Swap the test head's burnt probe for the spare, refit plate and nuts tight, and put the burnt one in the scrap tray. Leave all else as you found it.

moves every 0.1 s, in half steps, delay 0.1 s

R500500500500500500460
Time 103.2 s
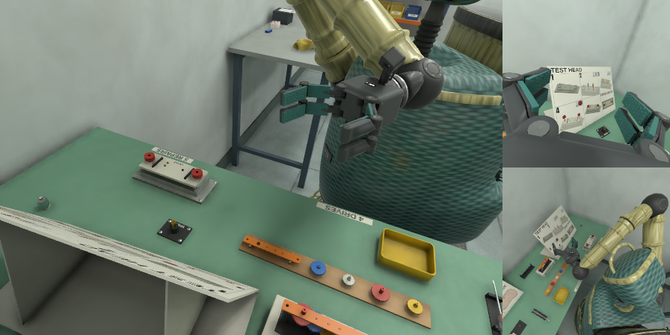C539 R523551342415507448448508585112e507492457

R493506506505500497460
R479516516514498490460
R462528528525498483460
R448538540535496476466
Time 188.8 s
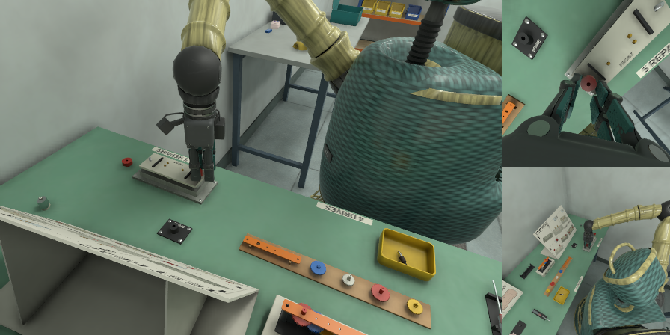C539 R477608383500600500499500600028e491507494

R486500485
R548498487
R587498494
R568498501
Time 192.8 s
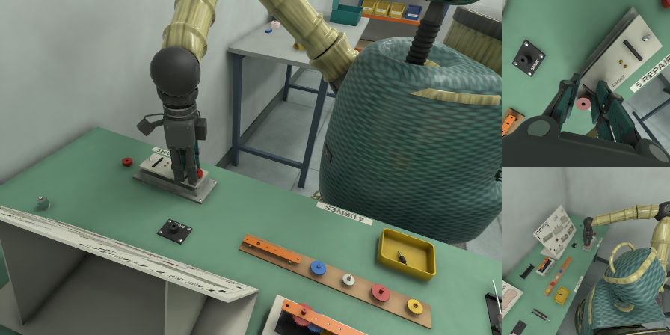C539 R472609382500600500499500600029e490509492

R525498508
R460500506
R418502501
R436502492
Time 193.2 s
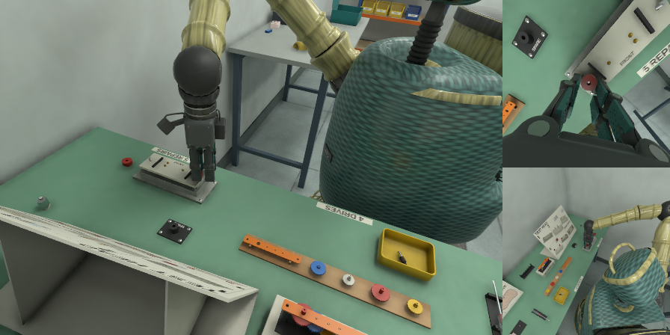C539 R477608383500600500499500600028e491507493

R486500487
R549498489
R587498494
R569498496
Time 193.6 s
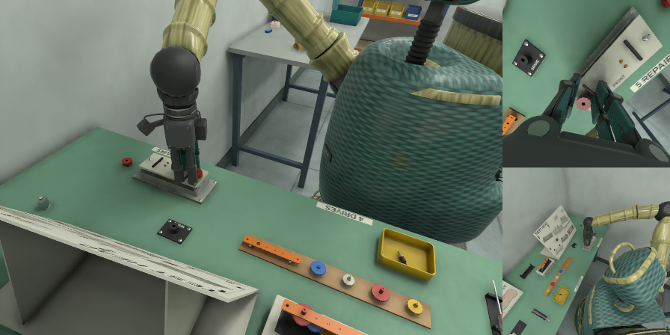C539 R472609382501600500499500600029e490509492

R527498499
R485500500
R462500497
R468500498
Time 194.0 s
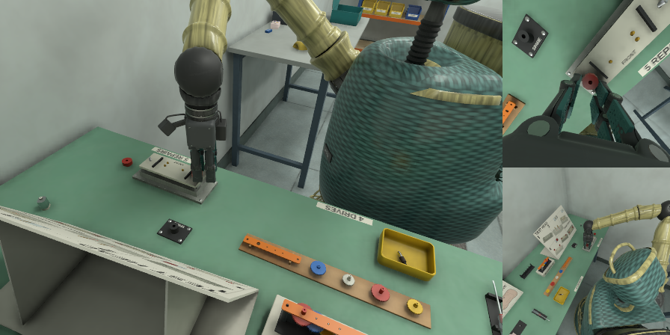C539 R479609382500600500499500600027e492506492

hold
hold
hold
R499500498500500500473
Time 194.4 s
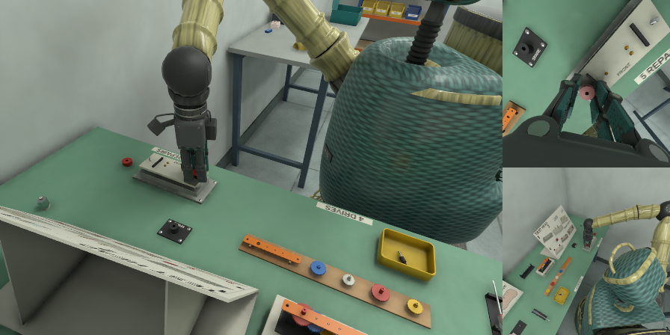C539 R475609382500600500499500600027e490507493

hold
hold
hold
R501500498500522500500
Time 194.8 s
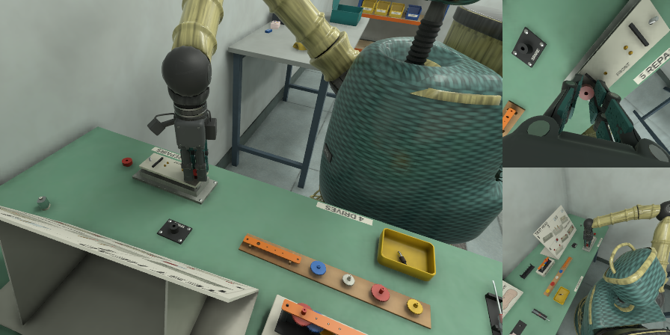C539 R475609382500600500499500600023e490508493

R501500498500558500500
R499500496501582502500
R499500496501592502500
R499500496500596500500
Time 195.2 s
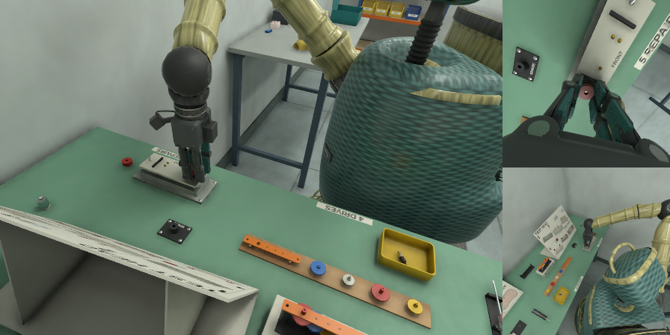C539 R475609383500600500534499594023e495502489

R499500496498596501500e547454465
R499500496499576502500
R499500496501540502500
hold
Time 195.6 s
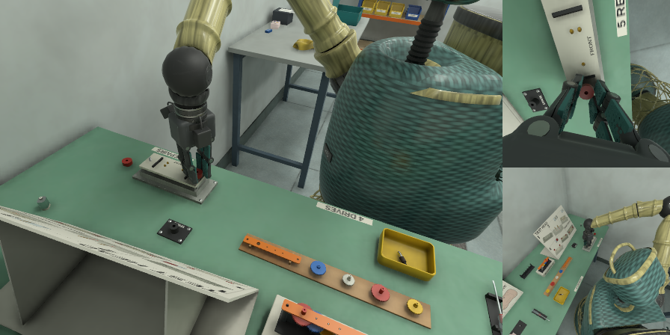C539 R475609383501600500583499556022e504493483

hold
R499500496500508500512
hold
hold
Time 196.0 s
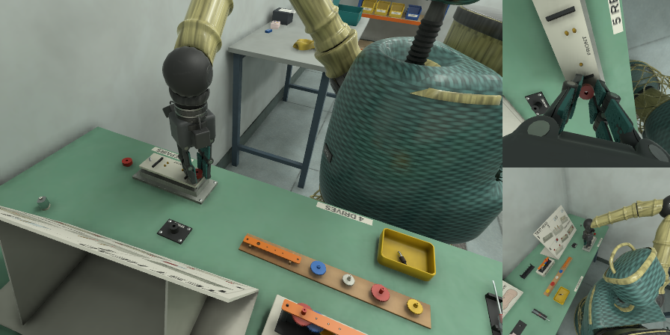C539 R475609383500600500585500553022e505492482

hold
R500498500
R500490500
R500478500
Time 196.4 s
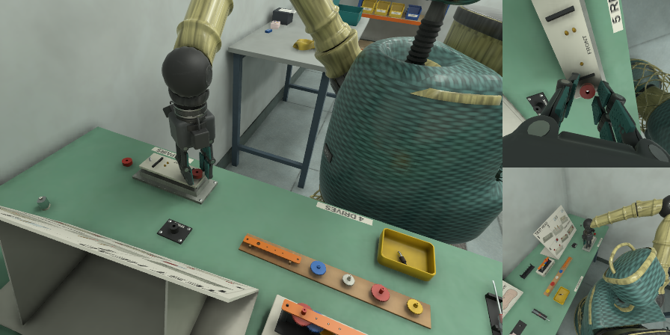C539 R475609382500600500586500551034e505492482

R502462499
R496454501500492500508
R470468512500460500500
R442490523500428500500
